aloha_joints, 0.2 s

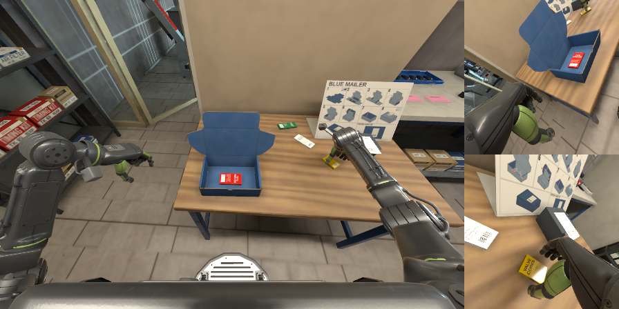R joints 39 42 -31 68 16 -78 69, 564 -491 39, -1 0 -100, 49 -87 0, 70, tips 15 4 125, 21 89 126, 4 90 126, -12 90 121, -28 91 108. L joints 8 46 12 126 67 -93 -9, 390 305 190, 1 1 -100, -82 57 0, 40, tips 15 -9 124, 15 -84 126, 6 -44 74, -10 -40 66, -22 -39 60. Torso joints 459. Base. Head 0 50. Camera 100 0 623, 64 0 -77, 0 -100 0
[0.144, 0.811, 0.217, 2.199, 1.169, -1.624, -0.161, 0.42, 0.015, -0.009, 0.124, 0.015, -0.084, 0.126, 0.006, -0.044, 0.074, -0.010, -0.040, 0.066, -0.022, -0.039, 0.060, 0.681, 0.725, -0.537, 1.184, 0.273, -1.367, 1.209, 0.73, 0.015, 0.004, 0.125, 0.021, 0.089, 0.126, 0.004, 0.090, 0.126, -0.012, 0.090, 0.121, -0.028, 0.091, 0.108, 0.459, 0.000, 0.000, 0.000, 0.000, 0.872]

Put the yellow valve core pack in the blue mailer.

[0.144, 0.811, 0.217, 2.200, 1.169, -1.624, -0.161, 0.41, 0.015, -0.009, 0.124, 0.015, -0.084, 0.125, 0.006, -0.043, 0.074, -0.010, -0.040, 0.066, -0.021, -0.039, 0.060, 0.670, 0.703, -0.542, 1.132, 0.252, -1.314, 1.220, 0.73, 0.015, 0.004, 0.125, 0.021, 0.089, 0.126, 0.004, 0.090, 0.125, -0.012, 0.090, 0.121, -0.027, 0.091, 0.108, 0.459, 0.000, 0.000, 0.000, 0.000, 0.872]
